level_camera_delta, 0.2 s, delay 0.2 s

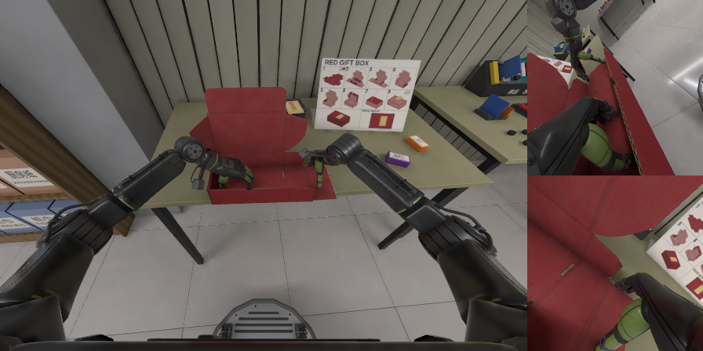R 194 534 474, 0 100 -7, -5 7 100, 96, tips 15 -12 123, 21 104 125, 4 107 125, -12 107 122, -28 103 103. L -96 535 414, -1 99 11, -99 1 -16, 71, tips 15 -3 124, 21 -90 125, 4 -89 125, -12 -89 122, -28 -91 108. Base. Head 0 49. Camera 1332, 0 75 66, 100 0 0

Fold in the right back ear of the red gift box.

R502485498498503500500t501500500i500502500m500497501r500500500l500502499 L499509498500502501499t500499500i500502501m500500501r500500500l500500500 B500500500 E501500
